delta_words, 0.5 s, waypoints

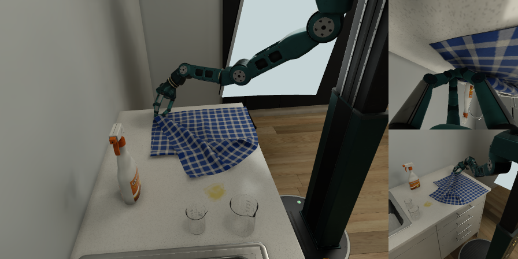R -206 653 1100, -41 69 -59, 72 -15 -67, 0, tips 0 -3 152, 8 4 153, -8 4 153. Camera 688, -3 56 83, 100 5 0

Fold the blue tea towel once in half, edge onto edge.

R left 21 away 24 tipaway 5 cw 3 tipleft 6 open 36t500525482i467481472m533481473
